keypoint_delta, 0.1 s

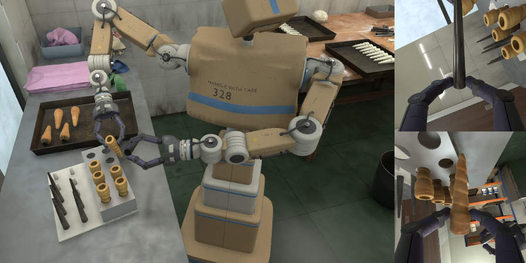R -290 677 769, 26 55 -79, 96 -20 18, 25, tips 0 -21 145, 0 21 146. L -193 598 637, -100 6 1, 5 93 -37, 14, tips 0 14 145, 0 -16 146. Base. Camera 863, 0 63 77, 100 0 0

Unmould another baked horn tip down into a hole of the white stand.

R509505500487472485461484475t500505499i500492497 L500500500499487505501513495t500487494i500521491 B500500500
